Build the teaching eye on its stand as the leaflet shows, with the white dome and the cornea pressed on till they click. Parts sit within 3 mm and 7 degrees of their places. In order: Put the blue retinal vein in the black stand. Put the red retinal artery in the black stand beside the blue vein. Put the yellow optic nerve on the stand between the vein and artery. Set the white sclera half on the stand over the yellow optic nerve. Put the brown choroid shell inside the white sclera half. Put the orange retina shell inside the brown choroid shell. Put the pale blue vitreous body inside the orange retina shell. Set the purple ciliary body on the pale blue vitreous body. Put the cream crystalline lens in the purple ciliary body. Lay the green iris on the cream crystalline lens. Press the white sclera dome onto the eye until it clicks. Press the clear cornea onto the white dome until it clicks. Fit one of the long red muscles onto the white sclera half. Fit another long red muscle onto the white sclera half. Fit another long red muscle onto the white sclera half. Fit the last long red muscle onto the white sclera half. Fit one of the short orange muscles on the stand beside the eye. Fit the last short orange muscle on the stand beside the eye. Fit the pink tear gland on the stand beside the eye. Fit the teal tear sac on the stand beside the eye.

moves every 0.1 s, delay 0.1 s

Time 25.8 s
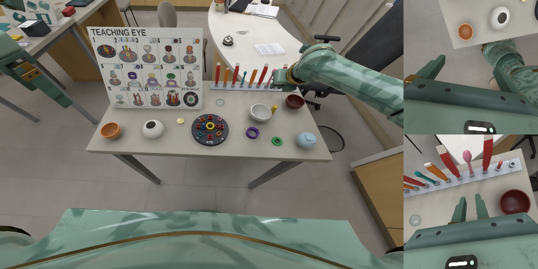C559 R579602367502582557600500497021e619553276 L413558305500600501589500455110e367524253

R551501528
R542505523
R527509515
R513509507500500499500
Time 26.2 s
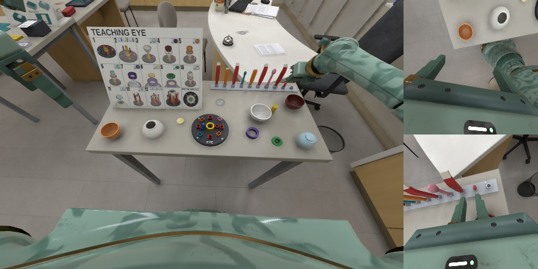C559 R602603380502582557600500497021e617553277 L413558305500600501589501455110e367524253

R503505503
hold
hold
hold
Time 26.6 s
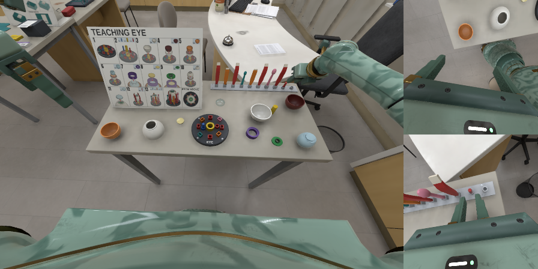C559 R604605381502582557600500497021e616554279 L413558305500600501589500455110e367524253

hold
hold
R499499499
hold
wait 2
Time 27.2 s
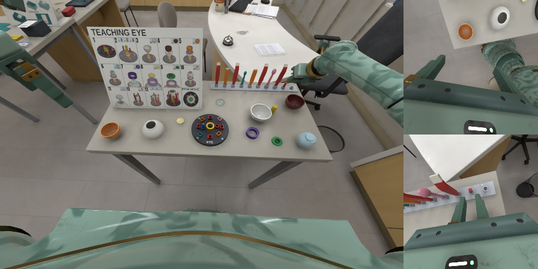C559 R603605381502582557600500497021e616554279 L413558305500600501589500455110e367524253

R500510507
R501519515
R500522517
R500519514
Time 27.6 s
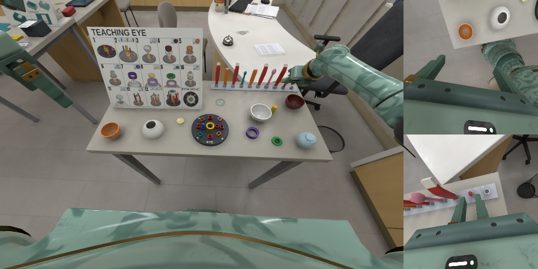C559 R604611385502582557600500497021e612556281 L413558305500600501589501455110e367524253

R500511507
R500504502500500500479
hold
hold
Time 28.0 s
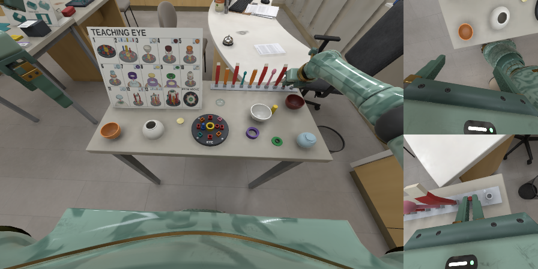C559 R603615388502582557600500497009e607559285 L413558305500600501589501455110e367524253

hold
R501498499
R501490500
R500481498
R499473489
R497469479
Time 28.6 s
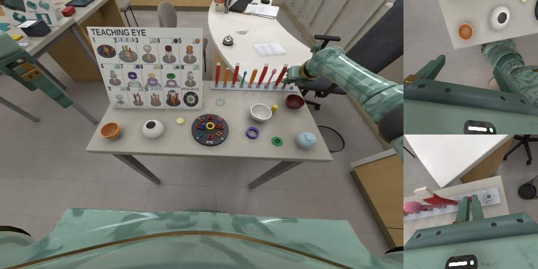C559 R604611388502582557600500497008e608557285 L413558305500600501589500455110e367524253

R489472471e528486477
R478480466e525488477
R464489464500499500500
R452496464
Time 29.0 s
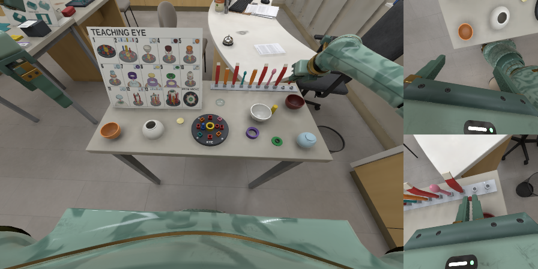C559 R599600377502582557600499497008e619552276 L413558305500600501589500455110e367524253

R446500466
R444502467
R444503467
R444503467
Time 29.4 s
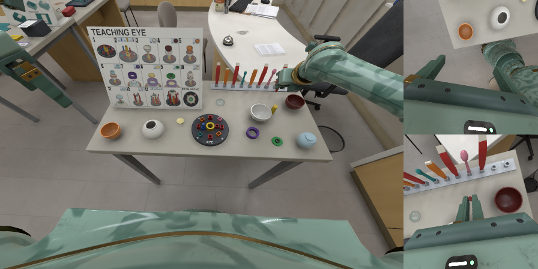C559 R577599362502582558600499497008e622552273 L413558305500600501589500455110e367524253

R444503467e485503516
R443503468
R443503468
R444503467
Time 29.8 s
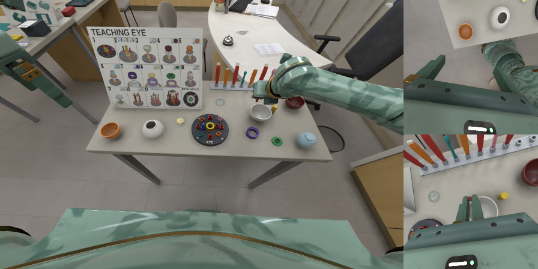C559 R554600347502582558600499497008e615554279 L413558305500600501589501455110e367524253

R444502467
R445503468
R448505470
R454507473e459503520
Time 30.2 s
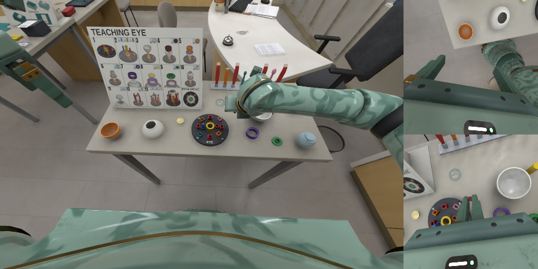C559 R530601333502582557600499498008e600557290 L413558305500600501589501455110e367524253

R470511481
R485513490
R495510497
R499503499
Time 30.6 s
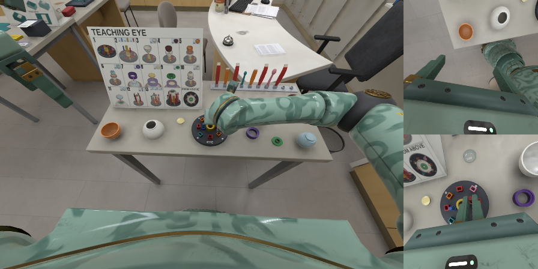C559 R516606325502582557600499497008e588560295 L413558305500600501589500455110e367524253

hold
hold
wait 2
R501500500
hold
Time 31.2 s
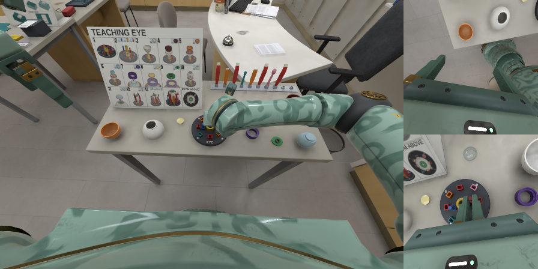C559 R516607324502582557600499498008e587561295 L413558305500600501589500455110e367524253

hold
hold
R500503500500500501500
R499507500
R499509500
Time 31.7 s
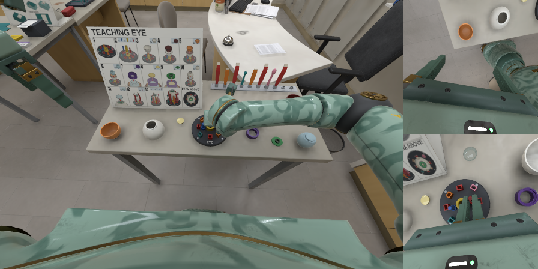C559 R516607325501582557600500498008e588561295 L413558305500600501589500455110e367524253

R500510499
R500510499
R501511500499500500500
hold
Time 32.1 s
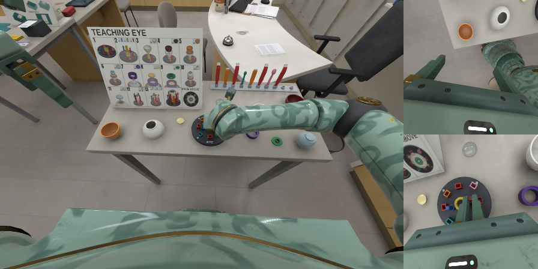C559 R516612325501582557600500498008e588564294 L413558305500600501589500455110e367524253

hold
R501501500500500500510
R501501500500500500509
R500501500
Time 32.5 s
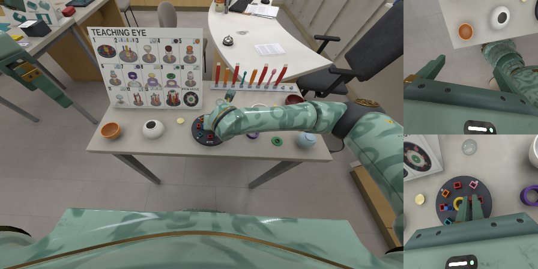C559 R516613325501582557600501498016e588565294 L413558305500600501589500455110e367524253

hold
R500498499
R500491499
R502485501499501500500
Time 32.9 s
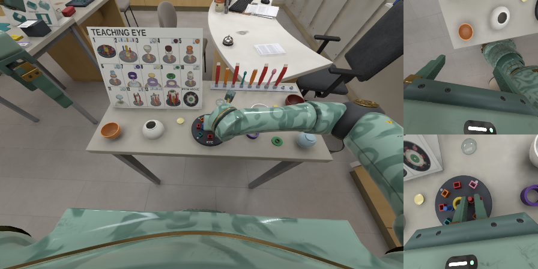C559 R516613325501582557600501498017e588565294 L413558305500600501589500455110e367524253

R512483504497504500500
R524484507494507500500
R538488512490511501500
R548492516488515502500
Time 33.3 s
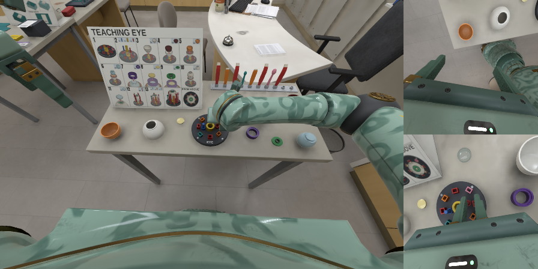C559 R521607326504585553600500492017e591560294 L413558305500600501589500455110e367524253

R553494517487516503500
R553494517486516504517
R553494517486517504500
R552494518487517505500
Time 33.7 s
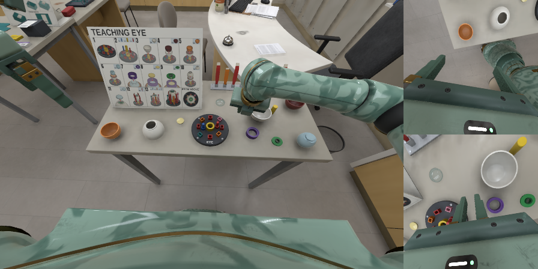C559 R542604334510594533595501469032e604553288 L413558305500600501589500455110e367524253

R552494518487516506500
R552494517488516507500
R549495516489516507500
R543499515490514506500
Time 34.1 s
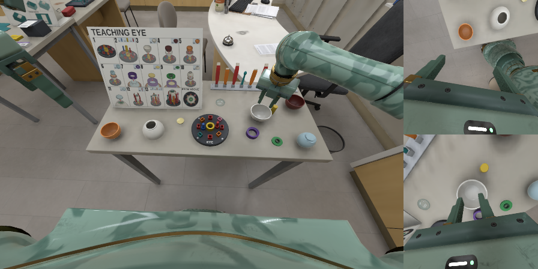C559 R565601342507599512585500447034e612549284 L413558305500600501589500455110e367524253

R530504511493510505500
R517507506497506503500
R508506502
hold
